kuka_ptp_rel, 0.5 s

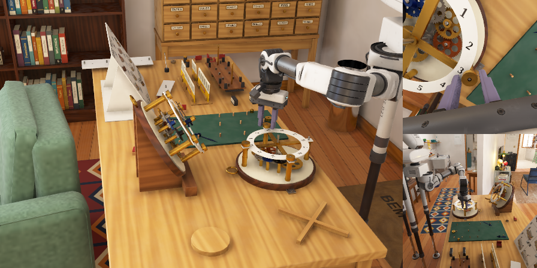R joints -50 106 88 133 78 81 -134, 577 -101 109, 0 1 -100, 79 -61 0, 33. Torso joints 605. Base. Camera 1021 1296 848, -14 -87 -48, -99 15 2

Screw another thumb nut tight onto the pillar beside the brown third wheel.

PTP_REL {A1 -0.01, A2 -0.68, A3 -0.33, A4 0.02, A5 0.32, A6 0.67, A7 5.57}
GRIP(0.0)
